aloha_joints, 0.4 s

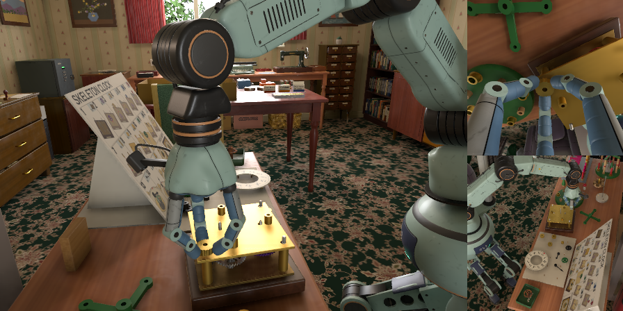R joints -51 35 69 -9 69 170, 372 461 95, 0 0 -100, -43 -90 0, 19, tips 0 -18 146, 15 8 147, -16 9 146. Torso joints 143. Base. Camera 200 816 360, 32 -89 -33, -94 -33 -2
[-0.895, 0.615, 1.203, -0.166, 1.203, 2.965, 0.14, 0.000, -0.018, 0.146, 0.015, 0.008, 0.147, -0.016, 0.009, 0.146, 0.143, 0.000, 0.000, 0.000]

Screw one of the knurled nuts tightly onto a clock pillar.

[-0.896, 0.612, 1.206, -0.163, 1.201, 2.513, 0.20, 0.000, -0.022, 0.146, 0.018, 0.009, 0.147, -0.020, 0.012, 0.146, 0.143, 0.000, 0.000, 0.000]
